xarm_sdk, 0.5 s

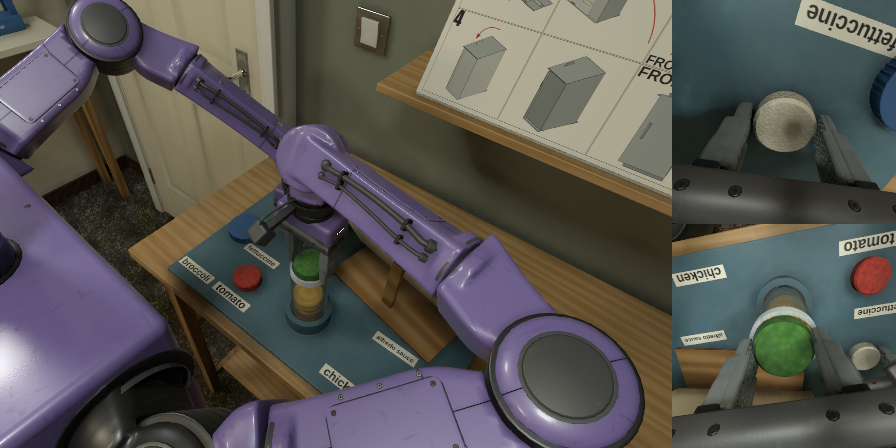R 374 -110 173, 0 0 -100, -6 100 0, 53. L 501 33 31, 0 0 -100, -15 99 0, 60. Base. Camera 75 -360 682, 56 39 -73, 63 -77 7
right.set_servo_cartesian([374.5, -109.6, 173.2, -179.9, 0.1, -176.8])
right.set_gripper_position(484)
left.set_servo_cartesian([501.4, 33.0, 31.1, 179.8, 0.2, -171.4])
left.set_gripper_position(540)
base.move(0.0, 0.0, 0.0)

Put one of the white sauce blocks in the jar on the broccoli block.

right.set_servo_cartesian([374.7, -110.1, 173.0, -179.9, 0.1, -176.8])
right.set_gripper_position(470)
left.set_servo_cartesian([501.7, 32.5, 31.6, 179.9, 0.1, -171.3])
left.set_gripper_position(486)
base.move(-0.1, 0.0, 0.0)
